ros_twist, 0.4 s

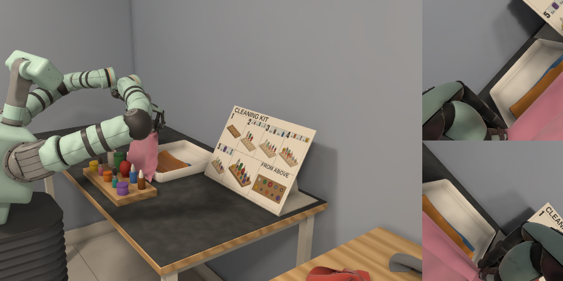R 592 -89 1001, 2 0 -100, 100 0 2, 0, tips 11 32 104, 19 38 104, 3 41 105. L 593 99 1001, 2 0 -100, -100 0 -2, 0, tips 11 -29 104, 15 -38 104, 4 -39 104. Base. Camera -110 -1445 1461, 55 77 -32, 82 -58 0

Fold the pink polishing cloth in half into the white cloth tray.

right_twist: {linear: {x: 0.077, y: 0.000, z: -0.025}, angular: {x: 0.01, y: -0.04, z: 0.00}}
right_gripper: {position: 0.000}
right_thumb: {thumb_x: 0.000, thumb_y: 0.000, thumb_z: 0.000}
right_index: {index_x: 0.000, index_y: 0.000, index_z: 0.000}
right_middle: {middle_x: 0.000, middle_y: 0.000, middle_z: 0.000}
left_twist: {linear: {x: 0.078, y: 0.000, z: -0.023}, angular: {x: 0.00, y: -0.05, z: 0.00}}
left_gripper: {position: 0.000}
left_thumb: {thumb_x: 0.000, thumb_y: 0.000, thumb_z: 0.000}
left_index: {index_x: 0.000, index_y: 0.000, index_z: 0.000}
left_middle: {middle_x: 0.000, middle_y: 0.000, middle_z: 0.000}
cmd_vel: {linear: {x: 0.000, y: 0.000}, angular: {z: 0.000}}
